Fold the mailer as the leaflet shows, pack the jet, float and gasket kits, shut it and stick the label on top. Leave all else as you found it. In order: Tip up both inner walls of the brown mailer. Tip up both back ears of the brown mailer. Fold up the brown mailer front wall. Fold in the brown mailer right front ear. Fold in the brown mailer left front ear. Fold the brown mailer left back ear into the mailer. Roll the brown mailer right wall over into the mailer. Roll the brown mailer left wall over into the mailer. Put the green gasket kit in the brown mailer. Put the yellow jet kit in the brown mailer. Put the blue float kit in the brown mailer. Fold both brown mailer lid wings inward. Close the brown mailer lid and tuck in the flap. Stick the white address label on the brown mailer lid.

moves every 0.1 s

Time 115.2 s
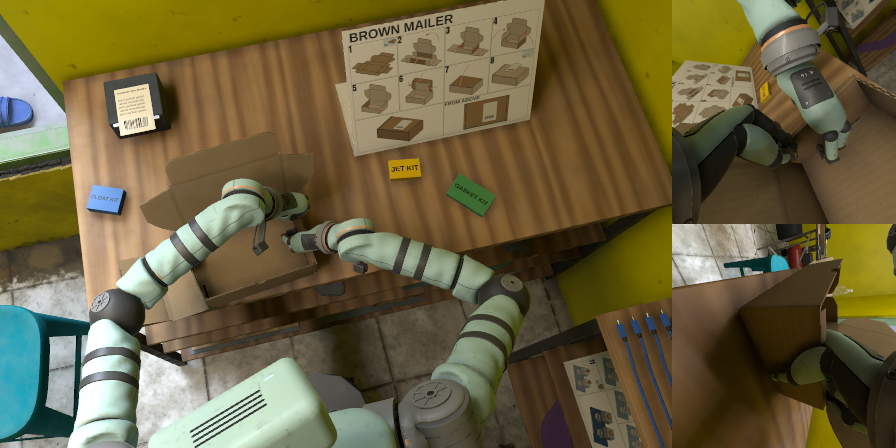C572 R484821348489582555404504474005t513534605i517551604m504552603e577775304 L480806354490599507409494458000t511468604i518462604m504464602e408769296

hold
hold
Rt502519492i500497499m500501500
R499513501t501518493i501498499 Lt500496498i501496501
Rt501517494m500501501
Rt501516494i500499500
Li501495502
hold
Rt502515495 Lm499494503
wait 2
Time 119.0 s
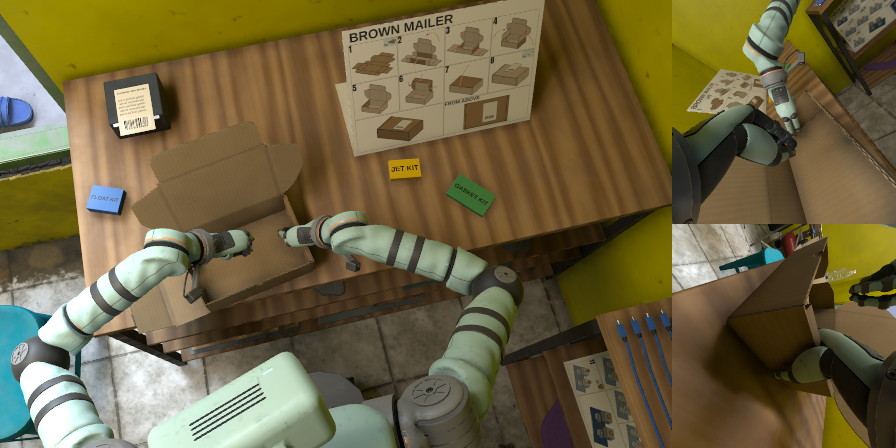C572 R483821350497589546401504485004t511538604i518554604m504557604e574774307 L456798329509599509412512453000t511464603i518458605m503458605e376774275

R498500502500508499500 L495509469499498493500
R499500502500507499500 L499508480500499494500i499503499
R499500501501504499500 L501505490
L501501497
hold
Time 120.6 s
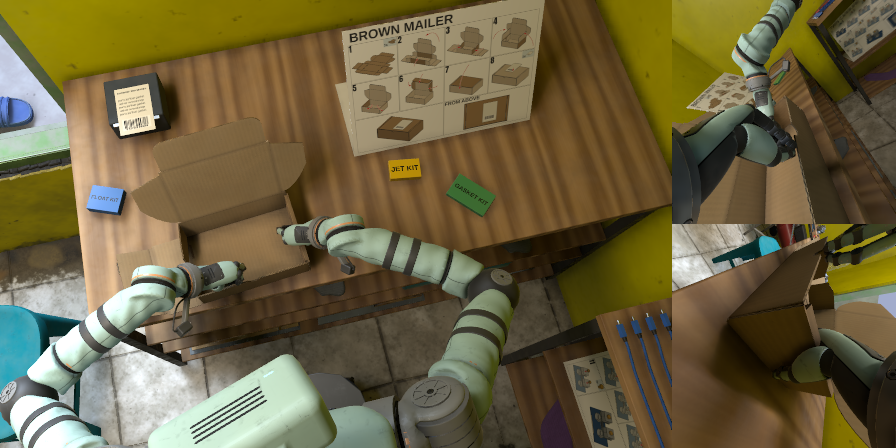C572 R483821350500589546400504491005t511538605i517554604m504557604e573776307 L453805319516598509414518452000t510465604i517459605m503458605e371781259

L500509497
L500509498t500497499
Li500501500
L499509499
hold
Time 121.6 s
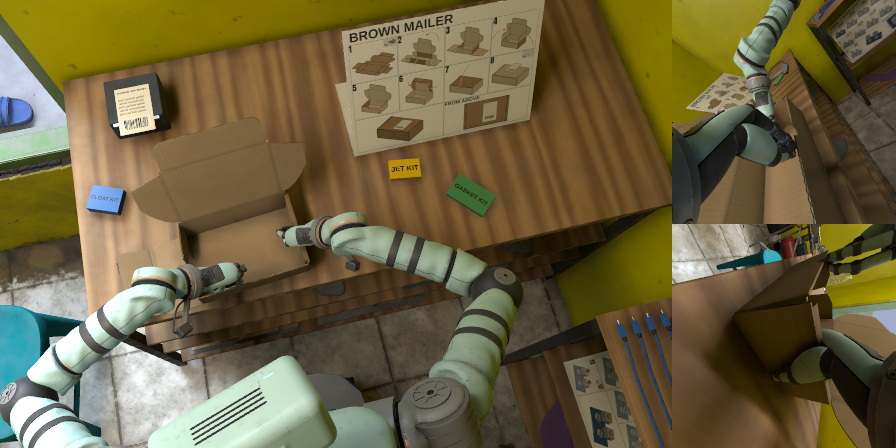C572 R482821350491587549402502479005t511534606i517551604m504553603e574774307 L453805318516598509414519452000t510466604i518460605m503458605e371781259

R500506497506492503500t506517494i500497499m499499500
R500508497507496503500t503519493
R501511497506497503500
R501512497505497503500
R501512498 Li500500499
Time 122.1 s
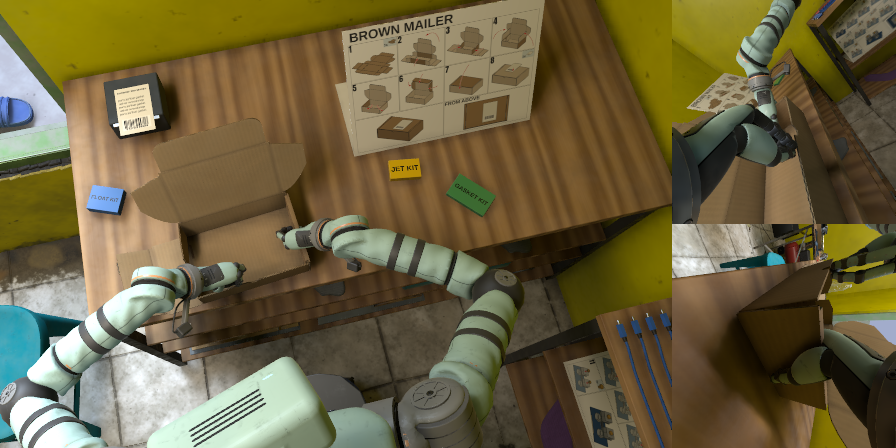C572 R482821349490584553403503476006t510532606i517550603m503553603e575774306 L453805318516598509414519452000t510465604i518460605m503458605e371781259

hold
hold
R500506499495502503500 L499503502i500501500
R500500500487506502500 L498497501m500501499
R499498501492504503500 L499489501t499504500i500496501m500496500
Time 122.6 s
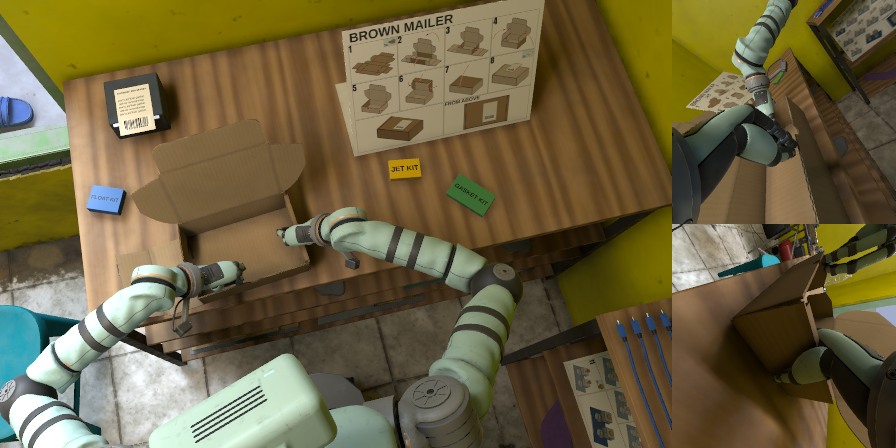C572 R482821349493591541402501482005t508536605i517552604m503555604e574773308 L452804319515598509414517452000t510465604i518458605m503458605e370781260

Rt506516494i500496499 L497480500500498499500t499513501i501486502m500486502
Rt506514495m501496499 L484476497497489495500t499520501i501480501m500483501e488491491
R499499497 L470475496494480491500t500517501i500484500m500487500e481491475
Ri500494498 L459478497492476489500t501510500i499489499m500490499e477488466
L453483499492476489500i499495499e477487462
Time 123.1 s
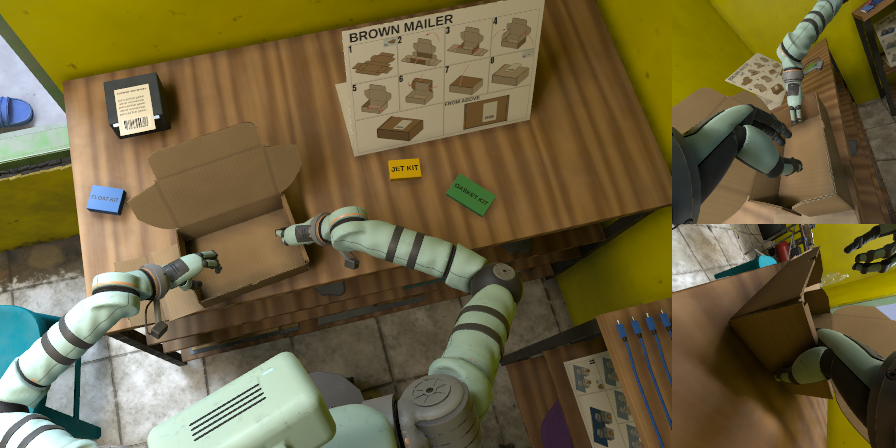C572 R481821349491590542402499482005t509537605i518553604m504555604e574773308 L438792318527596506435522427032t510484605i518439605m503440605e362775251

R500499499 L451491501492475489500t502501500
L451498503492475488500
L451504503493475489500
L451509502493475489500i500501500
L452513499492475489500e498500465
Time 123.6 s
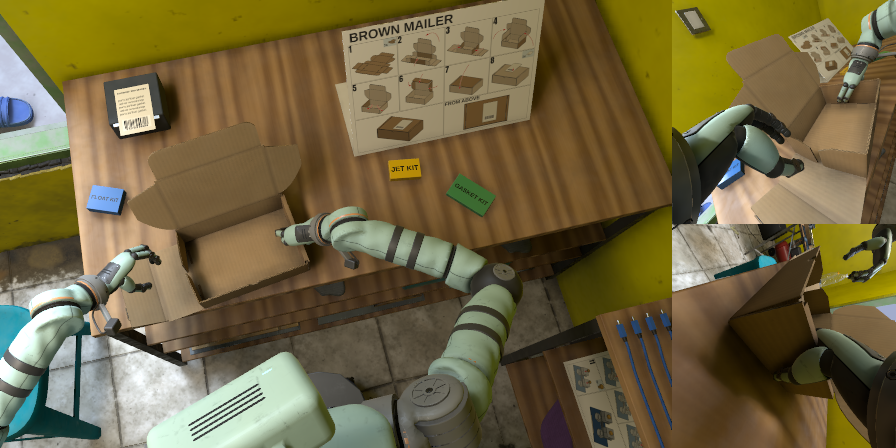C572 R481821349491590542402499482005t509537605i518552604m504555604e574773308 L411793319545589509482519404035t511484605i518437605m503438605e354769229

L453517496492475489500t501499500e501503467
L457520492492475489500e504504468
L462521489492475489500e506506470
L469519489493475490500e509509474
L477517489493477491500e510511479
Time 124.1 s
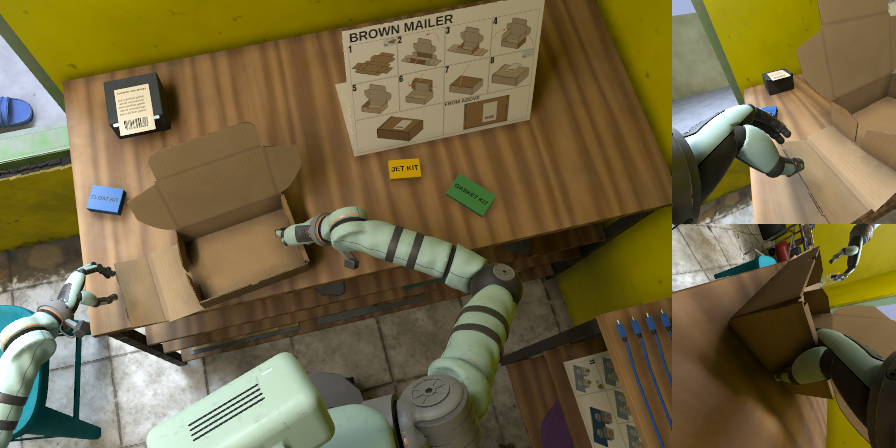C572 R481821349491590542402499482005t509537605i518552604m504555604e574773308 L390803315556580521530504405034t512484605i518438605m503438605e357772212

Rt506513495 L488510493495486494500
L497503497498495498500
hold
hold
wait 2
R502499499
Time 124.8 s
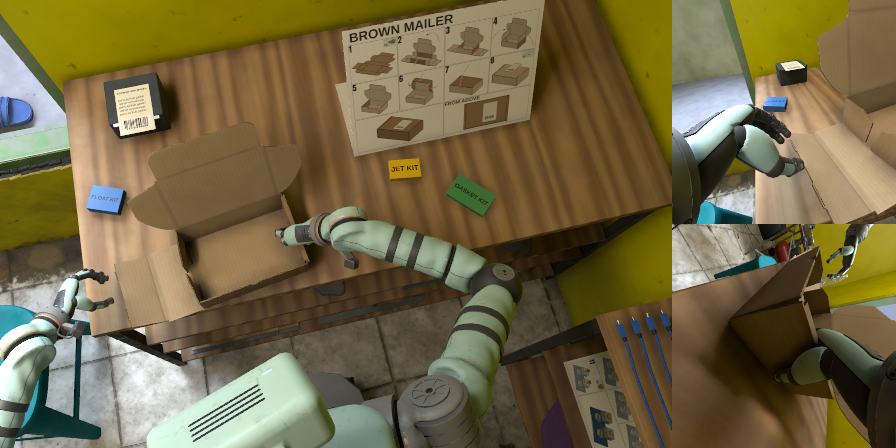C572 R481821349491590542402499482005t509536605i518552604m504555604e574773308 L388805314557579523538500408034t512484605i518438605m503438605e358773209

R503500499 L502498500
hold
hold
Rt506513496m499495498
Le504508500
Le510517500
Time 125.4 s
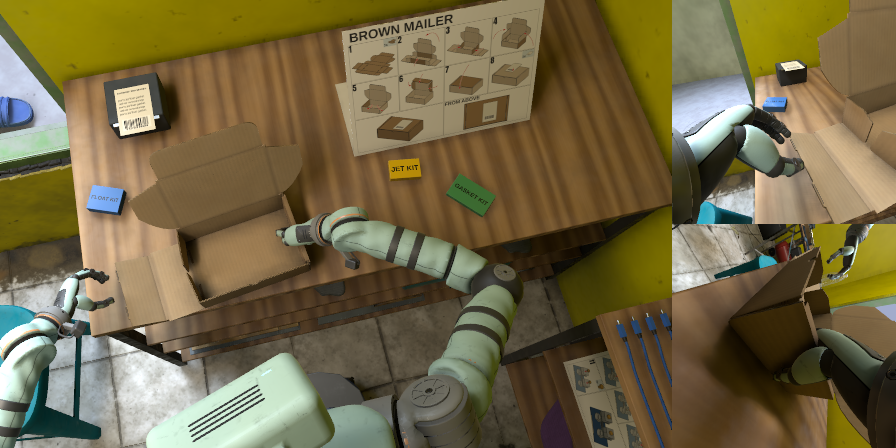C572 R482821349491590542402499482005t509536605i518552604m503555604e574773308 L389805314557579523538500408034t512484605i518438605m503438605e359775209

Le513519500
hold
hold
hold
hold
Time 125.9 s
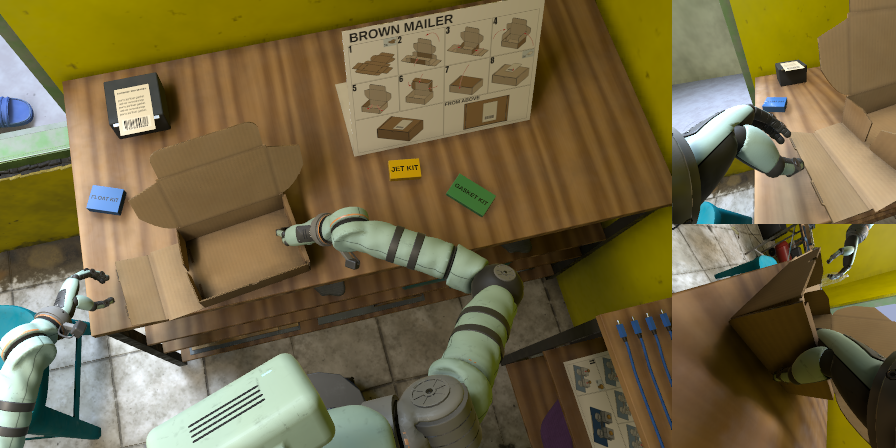C572 R482821349491590542402499482005t509536605i518552604m503555604e574773308 L389805314557579523538500408034t512484605i518438605m503438605e363779209

L501508495500499500500
L500517490500498500500
L500520487500497500500
L501520489500497501500
L507524496e517518495
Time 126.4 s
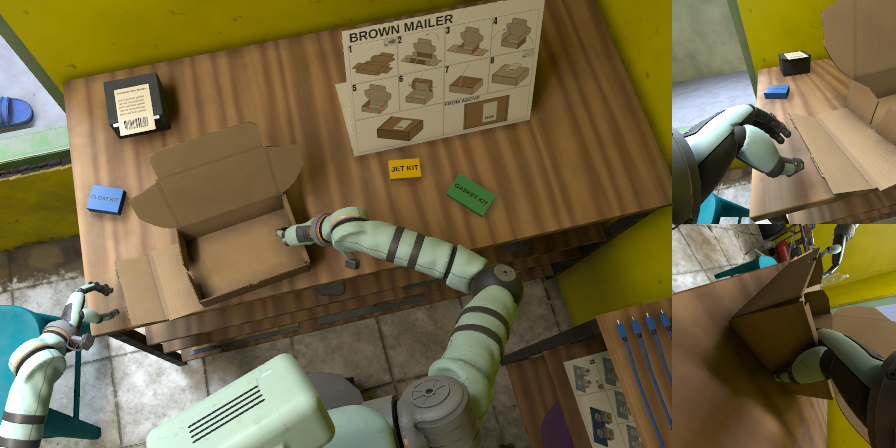C572 R482821349491590542402499482005t509536605i518552604m503555604e574773308 L389815309556579526542500409034t512484605i518438605m503438605e367783203

L513527502
L519517506
L522504507
L522499506
L521499506
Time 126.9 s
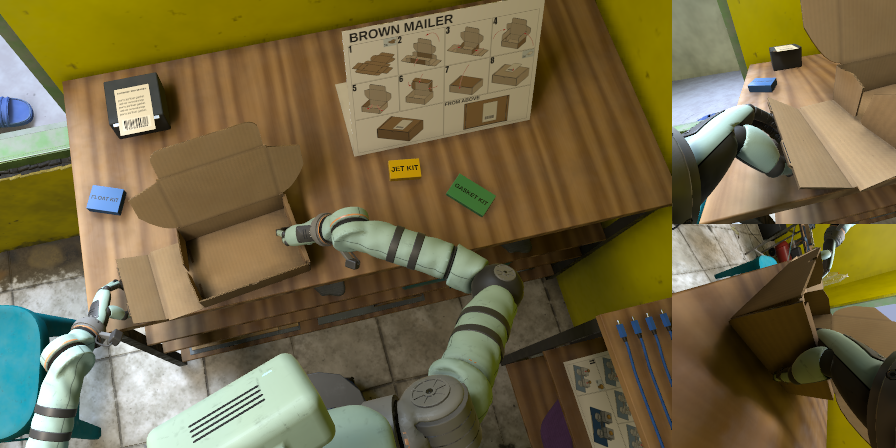C572 R482821349491590542402499482005t509536605i518552604m503555604e574773308 L399822313555579526542500409033t512484605i518438605m503438605e375792206

L520498507
L519497507
L515492504501504504500t501500500
L511486503503508510500
L510480502506509517500
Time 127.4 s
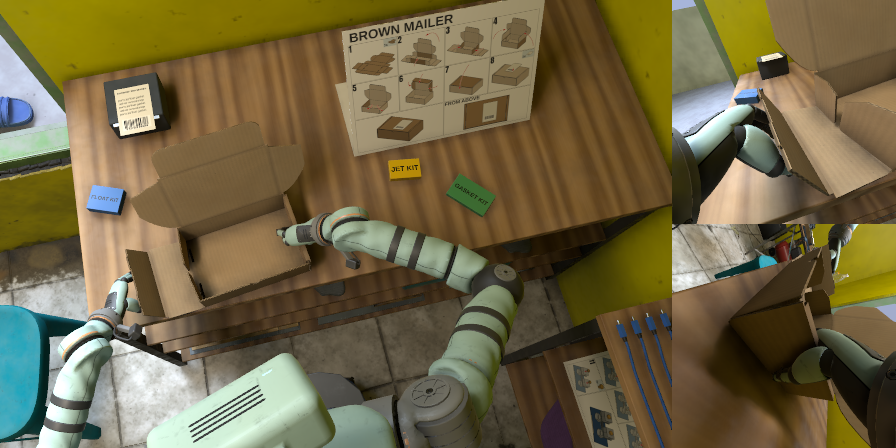C572 R482821349491590542402499482005t509536605i518552604m503554604e574772308 L407818316548584524535507407033t513484605i517438605m503438605e377795211

L512477502509511521500
L514478504512517518500
L515481505515524514500i501499501
L516484506517528510500
L518487507517529507500
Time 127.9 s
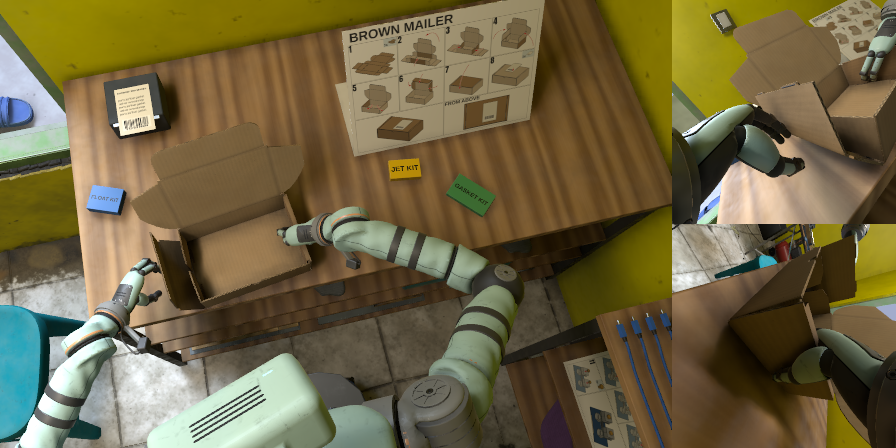C572 R482821349491590542402499482005t509535605i518552604m503554604e574772308 L414808319535588532491537408033t513484605i517438606m503438605e369789216

L519490509516529504500i501499500e470467524
L520492510514528503500i501499500e469459535
L520491511511527505500e471452546
L517491511509526508500e482463545
L513495511506525510500i501498500e497486536
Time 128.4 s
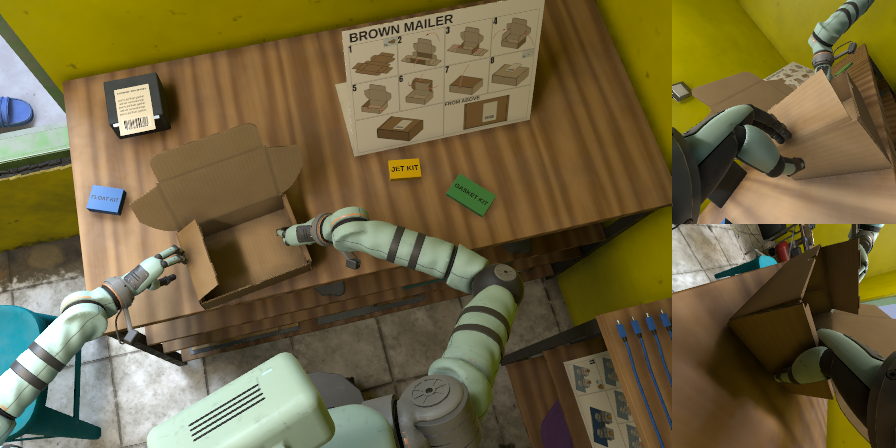C572 R482821349491590542402499482005t509535605i518551604m503554604e574773308 L423804325541586531444551434032t513484605i518441605m503438605e354768234

L513499509503525511500
L512503507500522512500i501494501
L511508505497518513500i500494501
L509512504494513514500
L506515502493509515500i499501500
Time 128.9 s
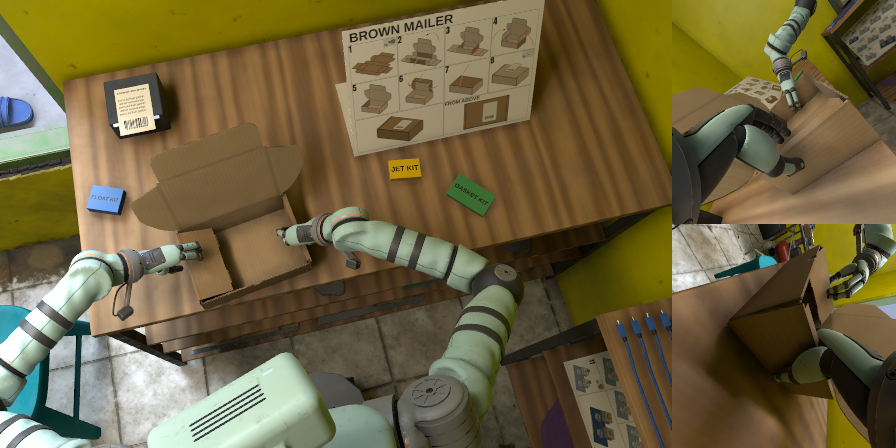C572 R482821349491590542402499482005t509536605i518552604m503554604e574773308 L428808329528595515416532457035t513484605i518435606m503437605e357767251

L504516501493506515500
L502517500493503515500
L500517499494501513500
L498516499496500510500t500497500m501500500
L496510499500500506500t500495500
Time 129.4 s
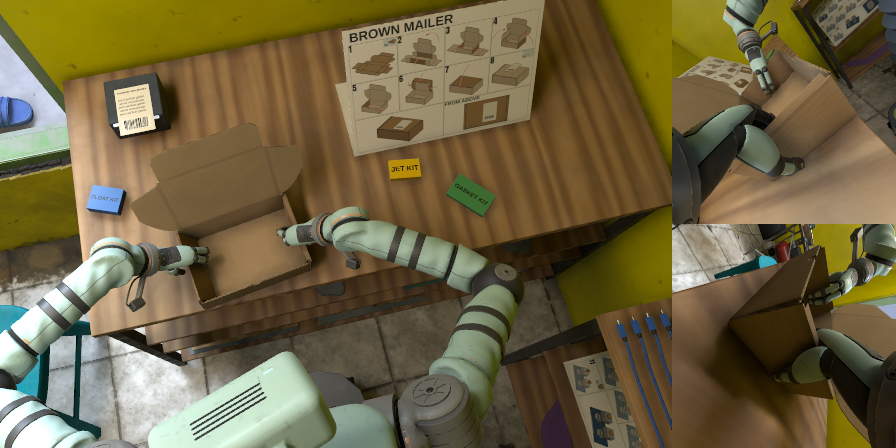C572 R482821349491590542402499482005t509536605i518552604m503554604e574773308 L427818329507600504410508458034t513483605i518436606m504436605e360764261

L496503500504500504500t500495500
L497501499505500503500t500495500m500501500
L498501499505499503500t500495500m499501500
L499501499504499503500m499501500
L500501499504500503500t499496500
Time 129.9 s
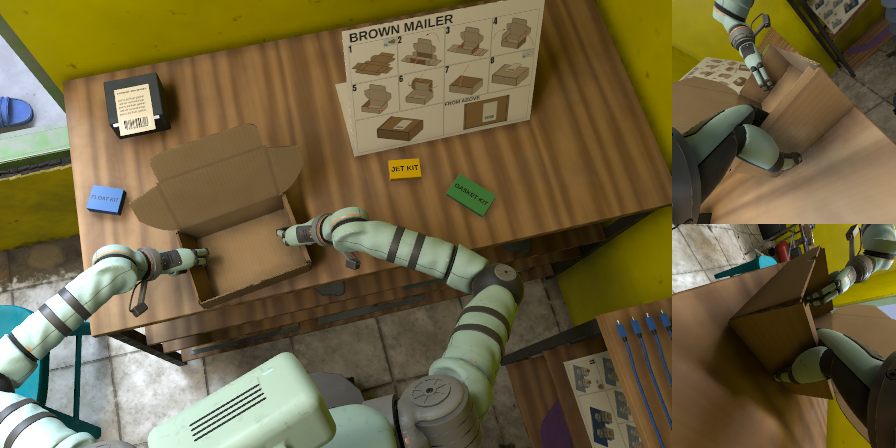C572 R482821349491590542402499482005t509536605i518552604m503555604e574773308 L426818329501599512409506458029t513476605i518435606m503434606e360764260

L500501498504500503500t499497500
L500501498504500503500t500496500i500501500m500501500
L500501498504499503500t500496500
L500501499504499503500t500496500
L500501499504500503500t500496500
